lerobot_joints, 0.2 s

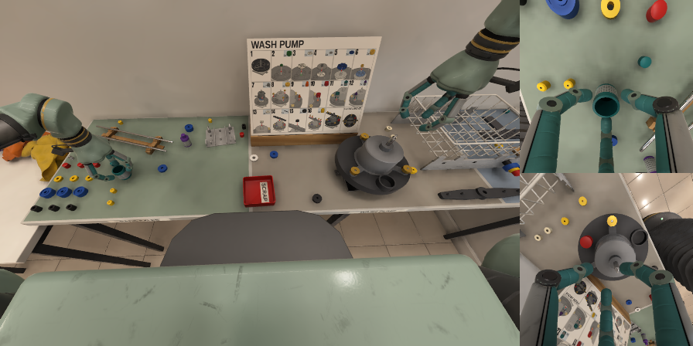R joints 113 69 -97 99 -126 130 48, 440 -432 250, 0 1 -100, -44 90 0, 45, tips 0 -31 146, 27 15 147, -26 15 146. L joints 90 71 -104 92 -117 90 30, 450 485 44, 0 0 -100, 81 59 0, 49, tips 0 33 146, 28 -16 146, -28 -16 146. Torso joints 394. Base. Camera 94 -2 554, 53 -2 -85, -4 -100 0
{"right_j1.pos": 113.2, "right_j2.pos": 68.6, "right_j3.pos": -96.7, "right_j4.pos": 98.7, "right_j5.pos": -125.8, "right_j6.pos": 129.6, "right_j7.pos": 48.3, "right_grip.pos": 32, "right_thumb_x.pos": 0.0, "right_thumb_y.pos": -30.6, "right_thumb_z.pos": 146.1, "right_index_x.pos": 26.7, "right_index_y.pos": 15.3, "right_index_z.pos": 146.5, "right_middle_x.pos": -26.1, "right_middle_y.pos": 14.9, "right_middle_z.pos": 146.0, "left_j1.pos": 89.6, "left_j2.pos": 71.3, "left_j3.pos": -103.7, "left_j4.pos": 92.1, "left_j5.pos": -117.2, "left_j6.pos": 90.4, "left_j7.pos": 30.0, "left_grip.pos": 34, "left_thumb_x.pos": 0.0, "left_thumb_y.pos": 32.7, "left_thumb_z.pos": 146.5, "left_index_x.pos": 27.7, "left_index_y.pos": -15.9, "left_index_z.pos": 146.4, "left_middle_x.pos": -27.9, "left_middle_y.pos": -16.2, "left_middle_z.pos": 146.5, "t1.pos": 394.0, "forward.pos": 0.0, "left.pos": 0.0, "turn_left.pos": 0.0}

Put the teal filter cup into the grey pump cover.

{"right_j1.pos": 113.2, "right_j2.pos": 68.6, "right_j3.pos": -96.7, "right_j4.pos": 98.7, "right_j5.pos": -125.8, "right_j6.pos": 129.6, "right_j7.pos": 48.3, "right_grip.pos": 32, "right_thumb_x.pos": 0.0, "right_thumb_y.pos": -30.7, "right_thumb_z.pos": 146.1, "right_index_x.pos": 26.2, "right_index_y.pos": 15.6, "right_index_z.pos": 146.6, "right_middle_x.pos": -26.1, "right_middle_y.pos": 15.1, "right_middle_z.pos": 146.0, "left_j1.pos": 89.3, "left_j2.pos": 71.3, "left_j3.pos": -103.7, "left_j4.pos": 92.0, "left_j5.pos": -117.2, "left_j6.pos": 90.1, "left_j7.pos": 30.1, "left_grip.pos": 29, "left_thumb_x.pos": 0.0, "left_thumb_y.pos": 28.2, "left_thumb_z.pos": 146.5, "left_index_x.pos": 24.2, "left_index_y.pos": -13.9, "left_index_z.pos": 146.4, "left_middle_x.pos": -24.4, "left_middle_y.pos": -14.3, "left_middle_z.pos": 146.5, "t1.pos": 394.0, "forward.pos": 0.0, "left.pos": 0.1, "turn_left.pos": 0.0}
